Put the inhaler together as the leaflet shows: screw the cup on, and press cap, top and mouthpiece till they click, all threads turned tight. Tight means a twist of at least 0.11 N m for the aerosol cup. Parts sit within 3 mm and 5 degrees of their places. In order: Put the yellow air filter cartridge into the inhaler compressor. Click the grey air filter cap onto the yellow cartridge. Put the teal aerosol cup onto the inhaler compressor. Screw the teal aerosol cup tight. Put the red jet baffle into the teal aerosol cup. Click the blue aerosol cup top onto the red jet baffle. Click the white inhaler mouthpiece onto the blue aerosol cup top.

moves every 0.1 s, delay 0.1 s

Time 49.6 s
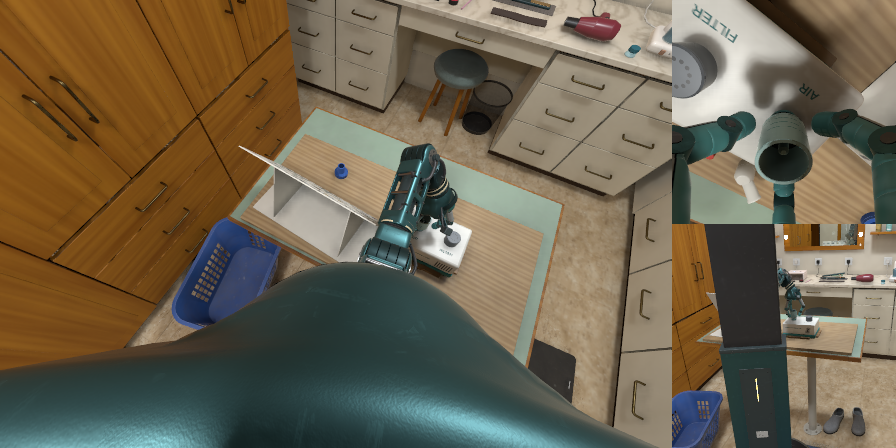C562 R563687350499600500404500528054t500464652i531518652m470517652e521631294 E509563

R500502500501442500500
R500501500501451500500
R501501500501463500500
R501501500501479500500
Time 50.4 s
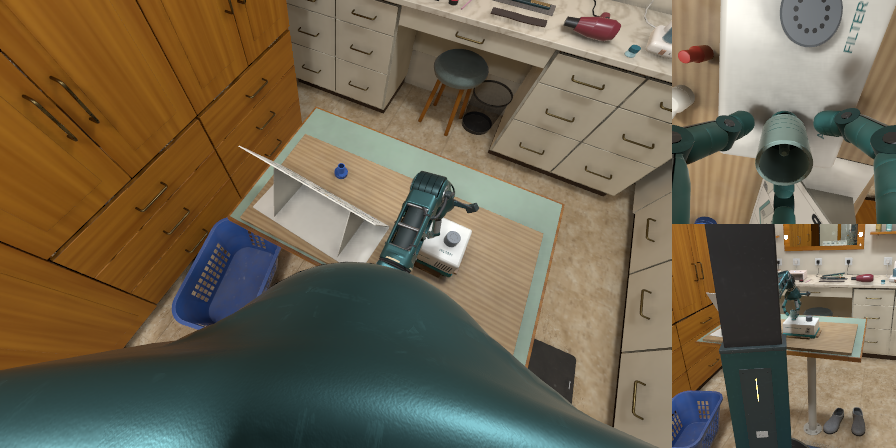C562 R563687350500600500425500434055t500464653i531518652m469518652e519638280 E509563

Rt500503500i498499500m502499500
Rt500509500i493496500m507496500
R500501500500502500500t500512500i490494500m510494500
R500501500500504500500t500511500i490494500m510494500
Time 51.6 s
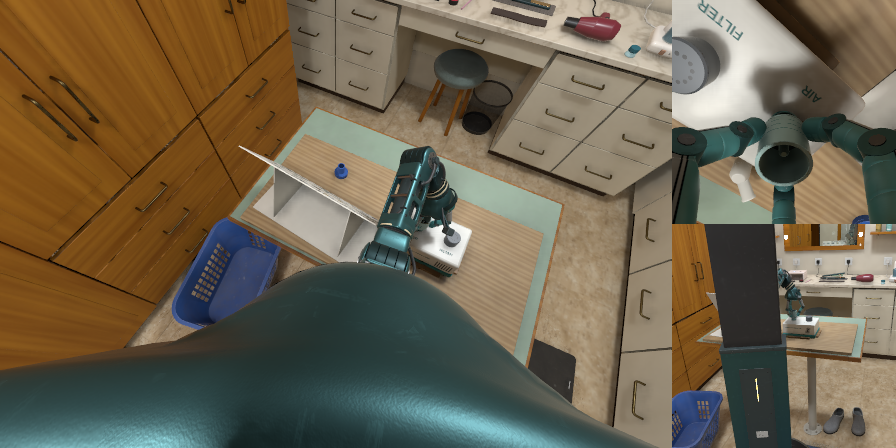C562 R562687350500600501410499544034t500475652i522513651m478513652e521630294 E509563

R500500501499558500500i483490491m518489491
R500500501499549500500
R501500500500538501500
R501500500500522501500
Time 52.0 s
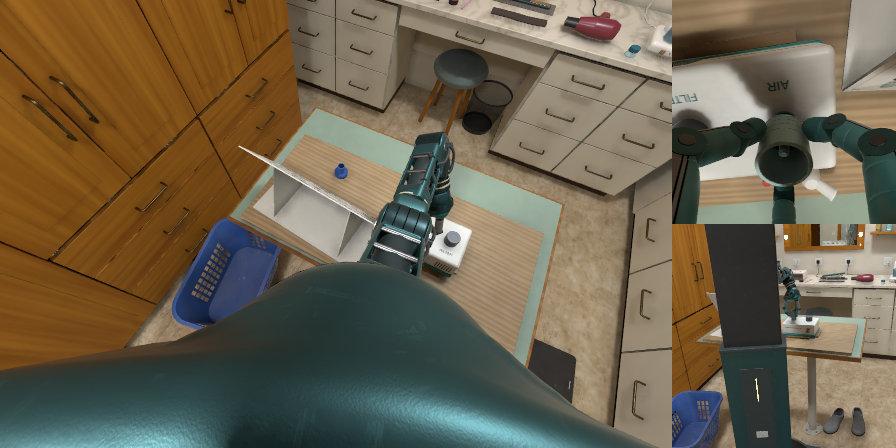C562 R562687350501600500467500594034t500475652i522513651m478513652e529617307 E509563

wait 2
Rt500512495i486491493m515490492
Rt500507497i491495496m509494496
Rt500503499i497498499m503498499
R500500501500499500500t500499500i501500500m499500500
R500501501500496500500t500499500
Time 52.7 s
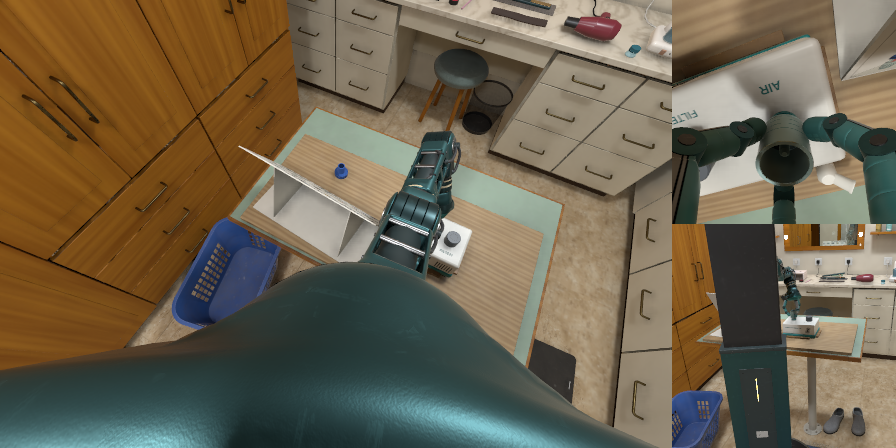C562 R562687350500600500479500598035t500475652i522513652m477513652e531613309 E509563

R500501501500490500500t500499500i501501500m499501500
R500501501500471500500t500498500i501501500m499501500
R500502501500452500500t500494500i505503500m495503500
R500502500500444500500t500491500i506503500m494503500
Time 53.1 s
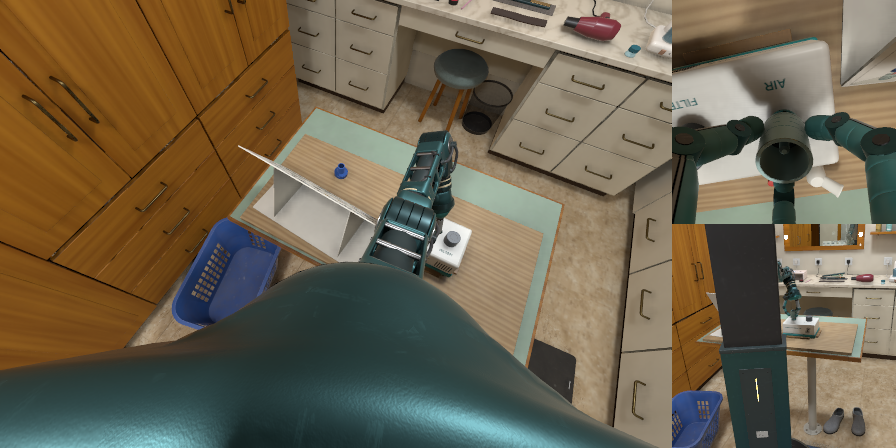C562 R562687350500600500459500591039t500472652i524514652m476514652e529617307 E509563

R499501499500442500500t500493500m495503500
R500502499500441500500t500497500i503502500
R500502499500441500500
R500502499501441500500
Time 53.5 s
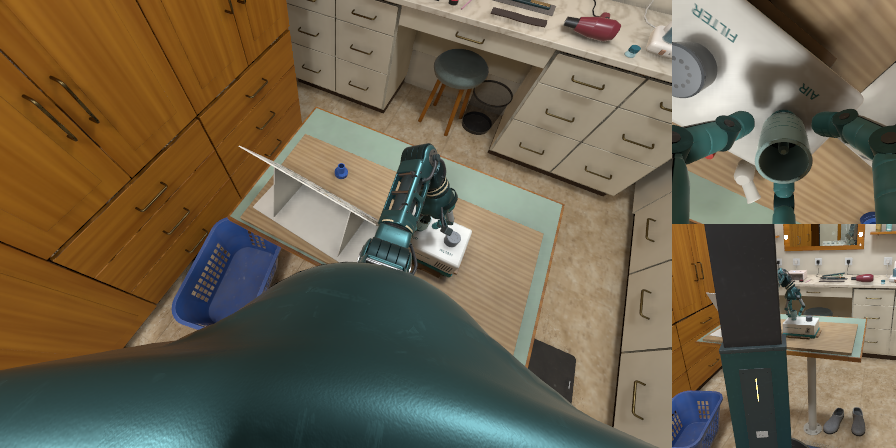C562 R563687350499600500404499528053t500464652i530517652m470517652e521630294 E509563

R500501500501443500500
R500501500501451499500
R501501500501462499500
R501502500501479500500
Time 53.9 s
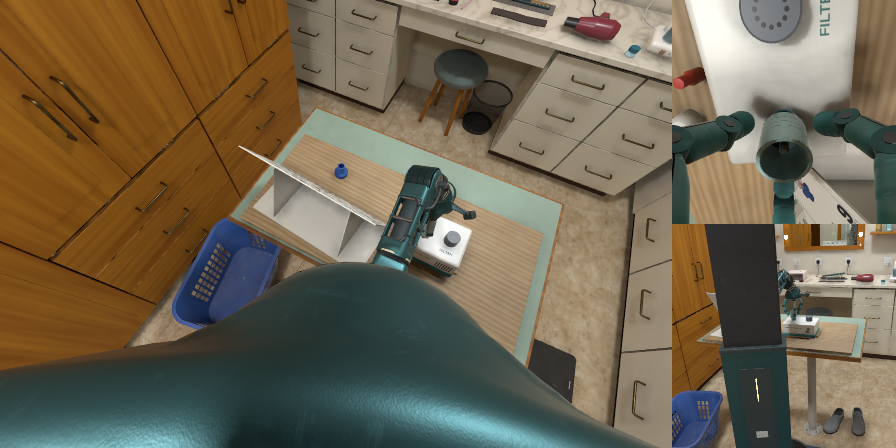C562 R562687350500600500414500449054t500464652i531518652m470518652e519638282 E509563

hold
R500502500500499500500
hold
hold
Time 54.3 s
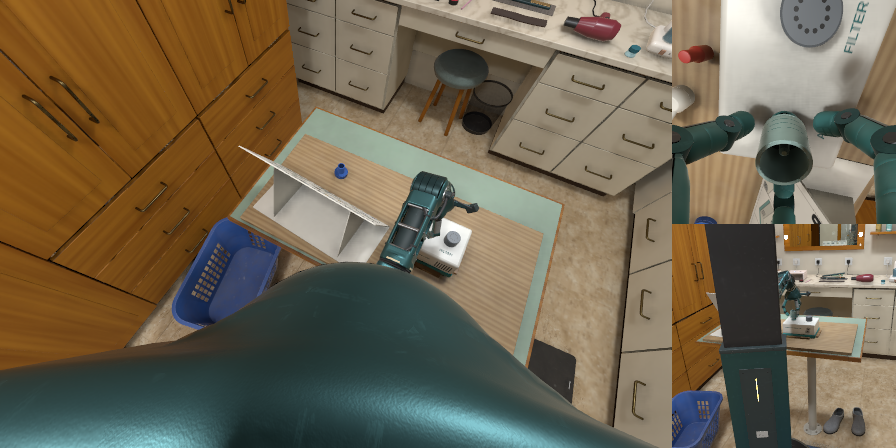C562 R563687350500600500425500433054t500464652i531518652m470518652e519638280 E509563

R500501500500501501500t500502500i498499500m502499500
R500501500500502501500t500508500i493496500m507496500
R500501501500504500500t500511500i490494500m510494500
R500501501500510500500t500511500i490494500m510494500
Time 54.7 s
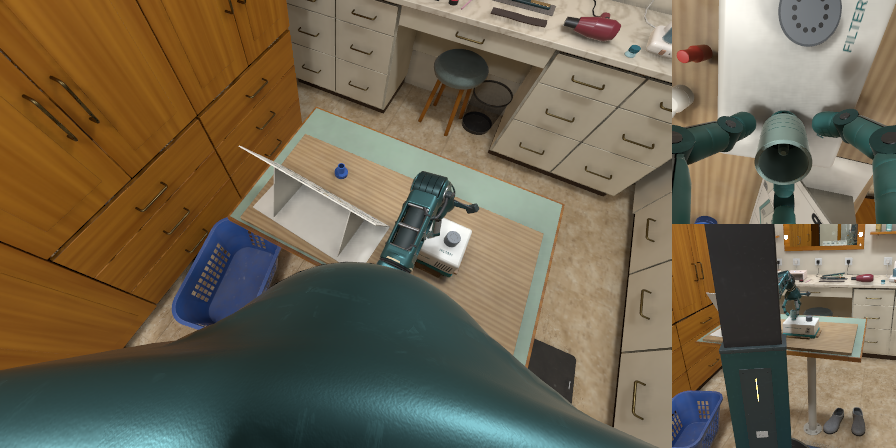C562 R563687350500600500425500434049t500467652i529517652m472516652e519638280 E509563

R500501500499528500500t500502499i497498499m503498499
R499502500499547500500t500505497i492495496m509495495
R500502500500557500500t500512494i485491492m517490491
R500501501500559499500t500516494i482490491m519489490
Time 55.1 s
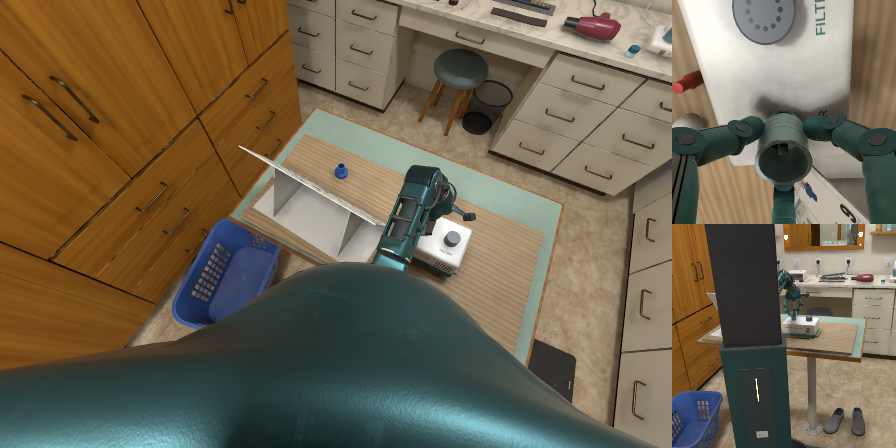C562 R562687350499600500405499469036t500473652i522513652m477513652e519636285 E509563

R500501501500559499500t500514494
R500500501500559500500
R500500501500559500500
R500500501499557500500
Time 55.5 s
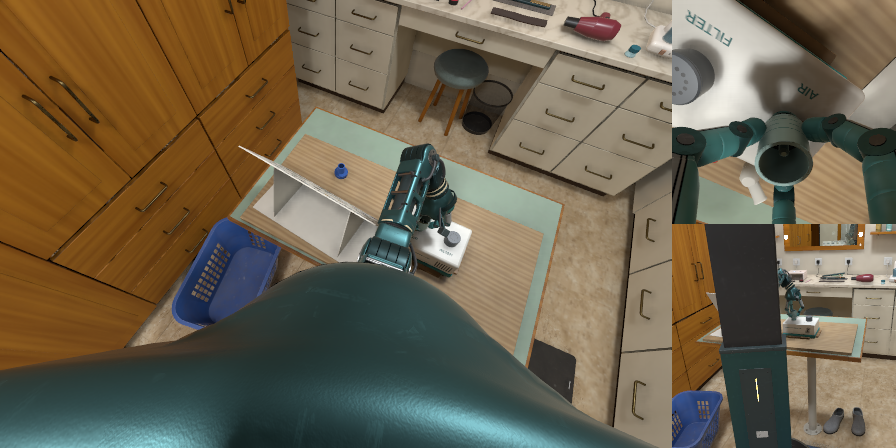C562 R562687350500600501416500554034t500475651i522513651m478513652e523627298 E509563

R501500500499549500500
R501500500500538500500
R501500500500522500500
hold
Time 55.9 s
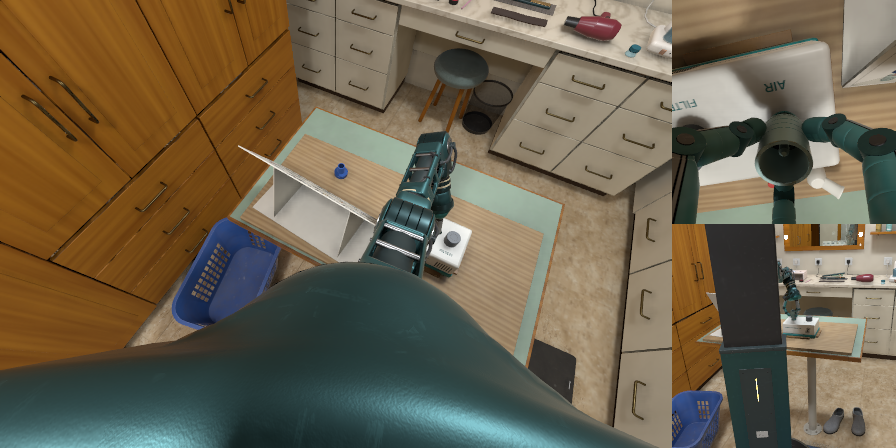C562 R562687350501600500472500596034t500475651i522513651m478513652e530614308 E509563

hold
R500500500
hold
hold
